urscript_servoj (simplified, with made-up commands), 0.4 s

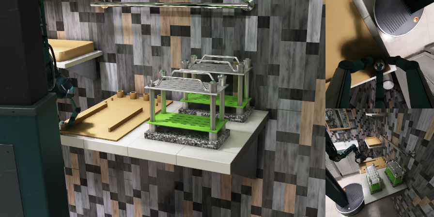R joints -29 -5 103 -40 -104 -85, 334 62 28, 0 0 -100, -29 96 0, 38, tips 0 -27 152, 24 14 152, -23 13 152. Torso joints 766. Base. Camera -945 -521 525, 93 18 -32, 18 -98 -3
servoj([-0.5045, -0.0948, 1.8018, -0.6998, -1.8110, -1.4913])
rq_move(190)
set_thumb([0.000, -0.027, 0.152])
set_index([0.024, 0.014, 0.152])
set_middle([-0.023, 0.013, 0.152])
set_torso([0.766])
set_base([0.000, 0.000, 0.0000])

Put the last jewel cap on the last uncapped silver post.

servoj([-0.5046, -0.0958, 1.7887, -0.6976, -1.7995, -1.4809])
rq_move(200)
set_thumb([0.000, -0.023, 0.152])
set_index([0.019, 0.011, 0.152])
set_middle([-0.019, 0.011, 0.152])
set_base([0.000, 0.000, 0.0001])
